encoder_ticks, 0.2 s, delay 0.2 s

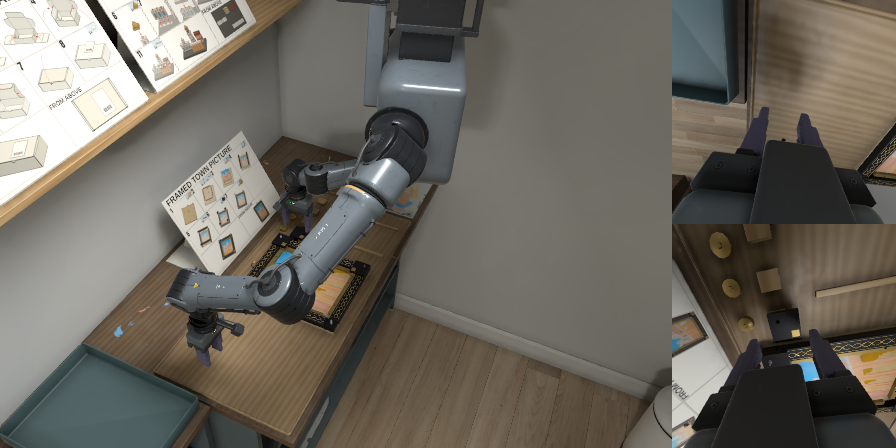R joints -13 -1 -15 97 37 -83 85, 334 -188 75, 0 0 -100, -96 29 0, 69. L joints 43 48 -70 73 -64 -23 87, 450 364 104, 0 0 -100, -30 -95 0, 42. Torso joints 644. Base. Camera 29 1192 1370, 9 -73 -68, -99 -15 2
1901,2039,1874,3151,2470,1102,3013,69,2538,2592,1248,2883,1324,1788,3040,42,644,0,0,2048

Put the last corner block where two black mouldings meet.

1886,2038,1891,3162,2464,1107,3002,69,2538,2592,1248,2883,1324,1788,3040,42,645,0,0,2048
